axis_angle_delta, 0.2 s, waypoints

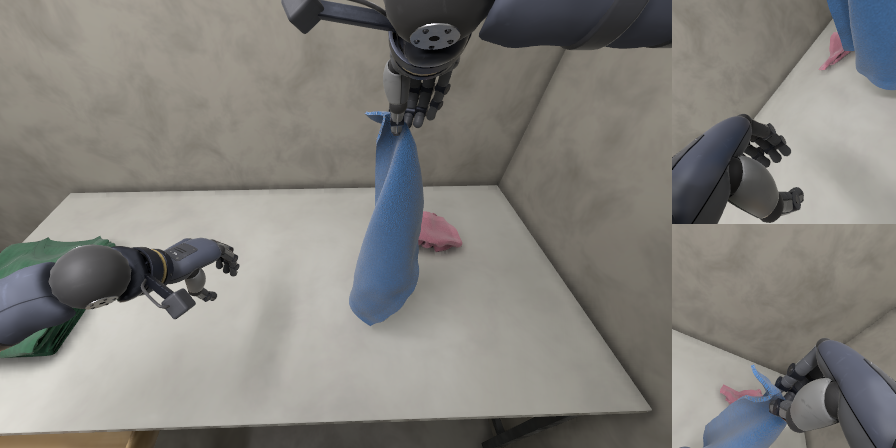R 519 -87 1313, 25 -6 -97, 94 -22 26, 0, tips 15 35 125, 21 51 126, 2 48 126, -13 47 122, -27 49 110. L 439 215 1033, 12 -6 -99, -90 42 -13, 39, tips 15 -20 124, 21 -74 125, 4 -74 125, -13 -75 122, -28 -78 109. Base. Head 0 45. Camera 132 0 1494, 71 0 -71, 0 -100 0

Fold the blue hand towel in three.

right position: 0.0 -0.1 0.0; rotation: -0.14 0.72 -0.67 0.2; thumb: 0.4 3.4 -1.6; index: -0.2 -1.9 -0.9; middle: 0.3 -0.9 -0.5; ring: 0.0 -0.1 0.0; little: -0.1 0.1 0.0
left position: 0.0 0.0 0.0; rotation: 0.12 0.98 0.17 0.2; gripper: 4.0; thumb: 0.0 0.0 0.0; index: 0.0 0.0 0.0; middle: 0.0 0.0 0.0; ring: 0.0 -0.1 0.0; little: 0.0 0.0 0.0
base: 0.0 0.0 0.0
head: -0.2 0.1
